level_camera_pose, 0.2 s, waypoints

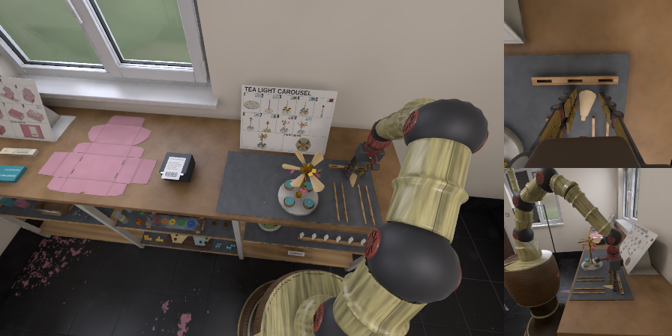R 464 837 549, 0 100 0, 100 0 -7, 46. Base. Camera 866, 0 82 57, 100 0 0
R616709387500600500600500493046 B500500500

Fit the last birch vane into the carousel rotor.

R616710387500600500600500492039
